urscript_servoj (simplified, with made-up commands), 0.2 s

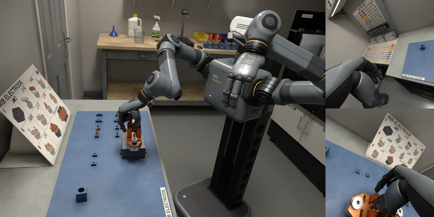R joints 115 24 -102 76 90 -85 113, 651 42 143, -3 2 -100, 75 -66 -3, 8, tips 16 28 124, 25 61 125, 6 45 63, -14 43 57. L joints 139 106 -100 121 92 -97 64, 474 355 375, -1 0 -100, -88 -47 1, 35, tips 17 -21 124, 26 -72 125, 6 -72 124, -13 -40 67. Torso joints 583. Base. Camera 991 779 650, -49 -74 -45, -85 51 9
right: servoj([2.0033, 0.4104, -1.7770, 1.3245, 1.5642, -1.4817, 1.9799])
right: rq_move(233)
right: set_thumb([0.016, 0.028, 0.124])
right: set_index([0.025, 0.061, 0.125])
right: set_middle([0.006, 0.045, 0.063])
right: set_ring([-0.014, 0.043, 0.057])
left: servoj([2.4259, 1.8445, -1.7422, 2.1035, 1.6138, -1.6993, 1.1194])
left: rq_move(163)
left: set_thumb([0.017, -0.021, 0.124])
left: set_index([0.026, -0.072, 0.125])
left: set_middle([0.006, -0.072, 0.124])
left: set_ring([-0.013, -0.040, 0.067])
set_torso([0.583])
set_base([0.000, 0.000, 0.0000])

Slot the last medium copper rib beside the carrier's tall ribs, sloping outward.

right: servoj([2.0134, 0.4125, -1.7652, 1.3113, 1.5708, -1.4964, 1.9628])
right: rq_move(221)
right: set_thumb([0.016, 0.025, 0.124])
right: set_index([0.025, 0.065, 0.125])
right: set_ring([-0.013, 0.042, 0.056])
left: servoj([2.4262, 1.8454, -1.7420, 2.1040, 1.6139, -1.6996, 1.1193])
left: set_thumb([0.017, -0.021, 0.123])
set_base([0.000, 0.000, -0.0002])
